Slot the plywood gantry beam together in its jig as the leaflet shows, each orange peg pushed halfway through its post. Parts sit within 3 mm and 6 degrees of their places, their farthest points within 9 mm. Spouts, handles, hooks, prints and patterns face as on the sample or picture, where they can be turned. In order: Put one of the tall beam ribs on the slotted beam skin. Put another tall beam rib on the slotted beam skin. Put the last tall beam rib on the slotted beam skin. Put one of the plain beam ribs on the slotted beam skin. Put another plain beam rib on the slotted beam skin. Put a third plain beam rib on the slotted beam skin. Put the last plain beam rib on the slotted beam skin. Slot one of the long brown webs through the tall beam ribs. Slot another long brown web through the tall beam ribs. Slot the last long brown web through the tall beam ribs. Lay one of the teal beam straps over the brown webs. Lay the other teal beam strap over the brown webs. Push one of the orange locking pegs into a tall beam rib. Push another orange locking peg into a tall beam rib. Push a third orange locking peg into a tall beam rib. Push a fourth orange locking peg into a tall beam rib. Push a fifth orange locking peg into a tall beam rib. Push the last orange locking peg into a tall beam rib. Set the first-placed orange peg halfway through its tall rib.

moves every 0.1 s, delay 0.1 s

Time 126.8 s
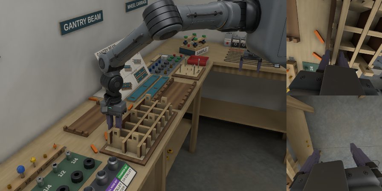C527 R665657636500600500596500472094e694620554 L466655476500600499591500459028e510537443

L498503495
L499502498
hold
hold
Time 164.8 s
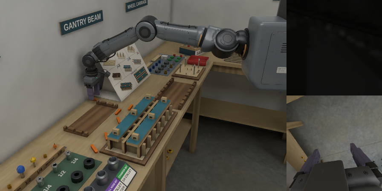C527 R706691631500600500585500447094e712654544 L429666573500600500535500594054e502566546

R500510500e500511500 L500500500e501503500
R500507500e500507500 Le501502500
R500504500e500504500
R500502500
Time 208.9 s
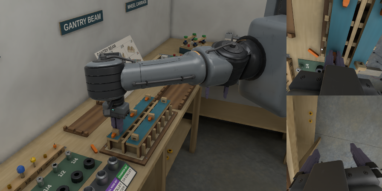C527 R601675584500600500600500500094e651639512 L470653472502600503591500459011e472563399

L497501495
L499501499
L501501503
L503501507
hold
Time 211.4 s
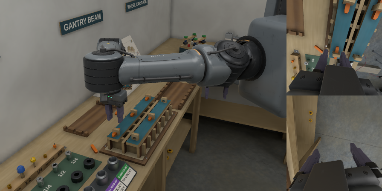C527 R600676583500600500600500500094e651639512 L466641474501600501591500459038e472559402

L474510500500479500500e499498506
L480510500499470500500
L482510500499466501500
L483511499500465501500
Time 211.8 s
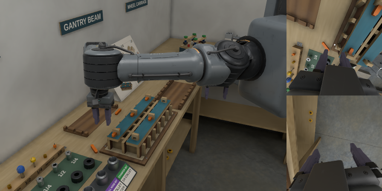C527 R600676583500600500600500500094e651639512 L453645473501600500600499492038e471558406

L485511500500465501500
L487512499500467500500
L489513500500471500500
L490519500500481500500
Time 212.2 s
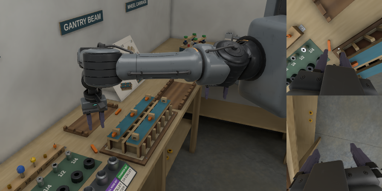C527 R600676583500600500600500500094e651639512 L447650473500600500593500537038e470559408

L490527500
L493527500
L498519500e499508506
L500511500e499508500
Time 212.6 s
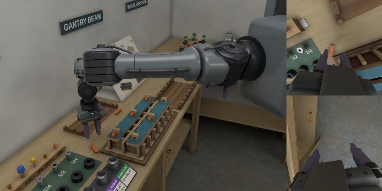C527 R600676583500600500600500500094e651639512 L443660473500600500585500552038e470560412

L500505499e500505499
L500501500e500502499
hold
hold
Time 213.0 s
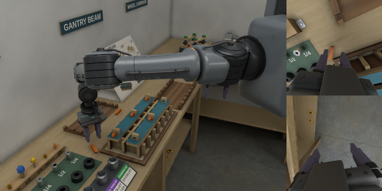C527 R600676583500600500600500500094e651639512 L443663473500600500585500552038e469562412

L500500500
hold
L499503500
L498507499
L498514499499500500500
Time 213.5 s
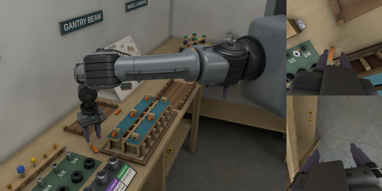C527 R600676583500600500600500500094e651639512 L443665473500600500585500552038e469563412

L499521499
L500520499
L500514500
L499508500
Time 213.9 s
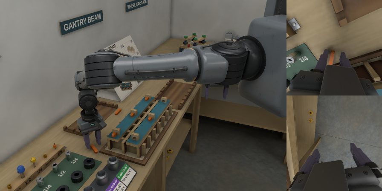C527 R601676583500600500600500500094e651639512 L443672473500600499585500552038e469565416

hold
hold
L500499500500500500462
hold
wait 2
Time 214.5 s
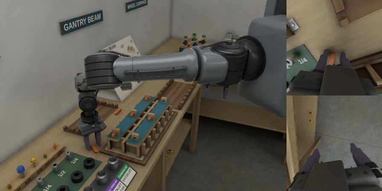C527 R600676583500600500600500500094e651639512 L442673473500600499585500552038e469565416

hold
hold
hold
hold
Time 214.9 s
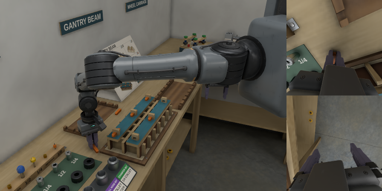C527 R600676583500600500600500500094e651639512 L442673473500600499585500552011e469565416

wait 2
L500493500
L501484500
L501471500
L503460500
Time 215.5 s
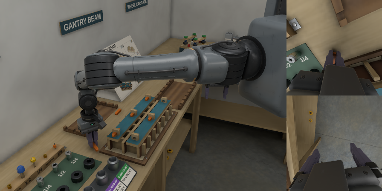C527 R600676583500600500600500500094e651639512 L443670473500600500585500552011e469564414

L512454500
L521456500500502500500
L529467500500513500500
L536478500499525499500
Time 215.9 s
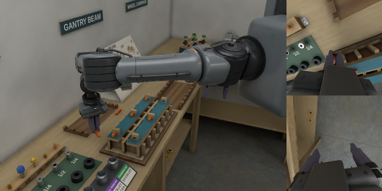C527 R600676583500600500600500500094e651639512 L448651473499600500586500551011e470561407

L545487500499531499500
L553492501500533500500
L557495501500532500500
Re500500501 L556497500500531499500e499495503
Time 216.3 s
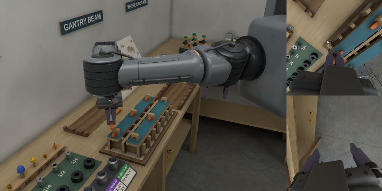C527 R600676583500600500600500500094e651639512 L467644473499600500599501510011e471561402

L548499501500531499500
L538502501500529499500
L530512500499519499500
L523520500
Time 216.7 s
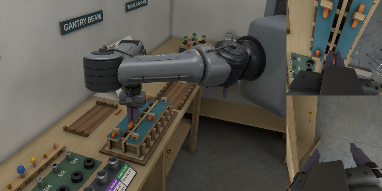C527 R600676583500600500600500500094e651639512 L488643473499600500593501464011e471560405

L514520500
L506515500
L501509500
L500504500
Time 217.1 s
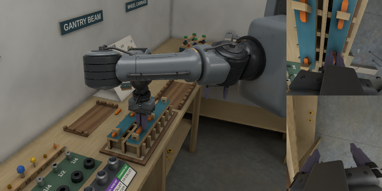C527 R600676583500600500600500500094e651639512 L495651473500600500591500459011e470560409

hold
L500500500
hold
hold
L498501497
